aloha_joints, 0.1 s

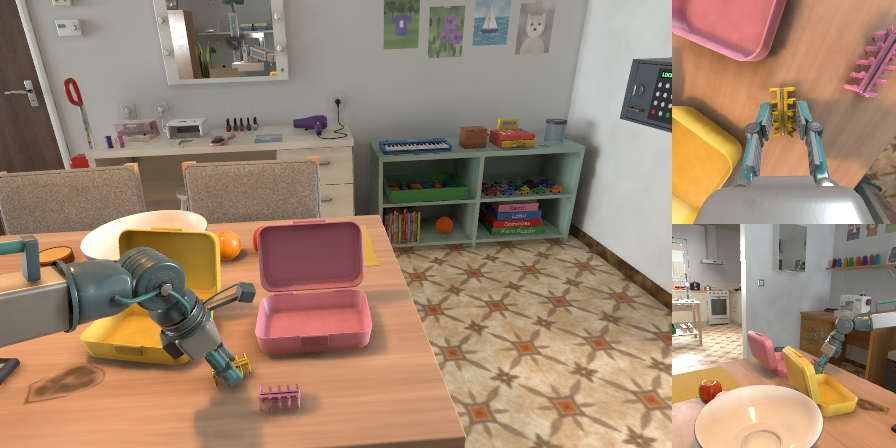R joints 46 78 86 81 0 -55 21, 538 -505 26, 27 -28 -92, -90 -42 -13, 31. Torso joints 627. Base. Camera -34 -670 524, 91 -4 -40, -6 -100 -4
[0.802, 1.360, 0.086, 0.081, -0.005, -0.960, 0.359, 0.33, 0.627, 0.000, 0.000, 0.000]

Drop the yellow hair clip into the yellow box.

[0.794, 1.383, 0.084, 0.079, 0.000, -0.983, 0.347, 0.27, 0.627, 0.000, 0.000, 0.000]
